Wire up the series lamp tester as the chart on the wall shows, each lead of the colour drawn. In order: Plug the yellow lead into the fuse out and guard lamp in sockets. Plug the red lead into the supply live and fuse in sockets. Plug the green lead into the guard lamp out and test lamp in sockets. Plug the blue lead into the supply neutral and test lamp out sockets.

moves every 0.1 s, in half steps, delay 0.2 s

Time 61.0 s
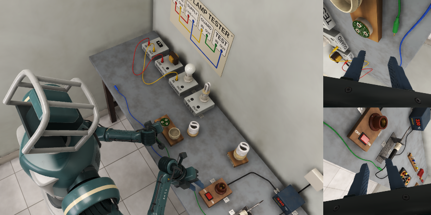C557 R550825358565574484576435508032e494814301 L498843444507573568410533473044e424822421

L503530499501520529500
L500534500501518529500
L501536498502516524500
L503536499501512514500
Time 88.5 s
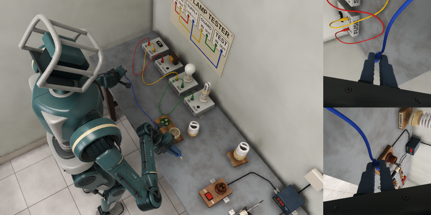C557 R531836402575563479566429525011e497804339 L456836524524563574442571459011e372821494

R507484516532514489500 L514484504489490468500
R505484515532514489500 L514484504488490469500
R504484516533514492500 L516484505486492468500
R505486519534514495500 L514486504484492469500
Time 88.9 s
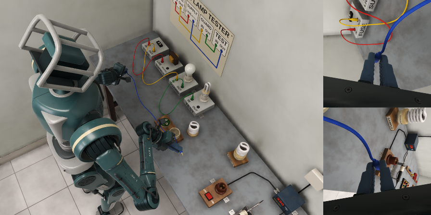C557 R532832405578561485561421499011e494806339 L459832525534561571465579449011e370822492

R505486519534516495500 L514486504483492471500
R506486518534514495500 L514486504483490471500
R506486518535514496500 L516486505482490472500
R506486518534514497500 L516488505480492471500
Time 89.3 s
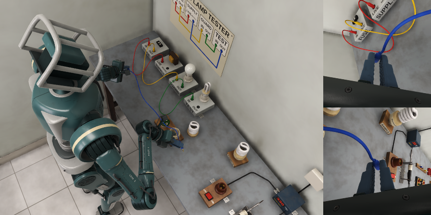C557 R533829409579560491556422472011e492808340 L462829526544560567487578438011e369822489

R505488519534514497500 L516488505479492473500
R504488521533514499500 L514488504479492473500
R505488522535514500500 L517486503478492475500
R505488522535514500500e493510512 L517486503475490476500
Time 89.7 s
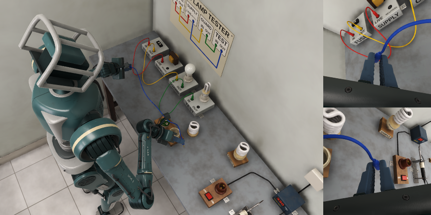C557 R534826413580560498551430449011e489811341 L465827526551560562505569428011e369823486

R505488522535514500500 L517486506475490476500
R507486523534514502500 L517488506475492476500
R506488525533514504500 L519488504474492477500
R506488525533514504500 L520488505473490479500
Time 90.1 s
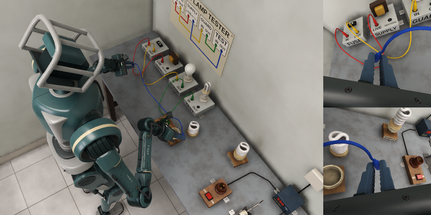C557 R535824418580560505544447428011e487814344 L469824527558561555522553418011e372825483

R508488526536514503500 L522488506473490479500
R508488528535516505500 L522488506473492479500
R509488531534514506500 L522488506472492481500
R510486534532514505500 L524488510473492483500
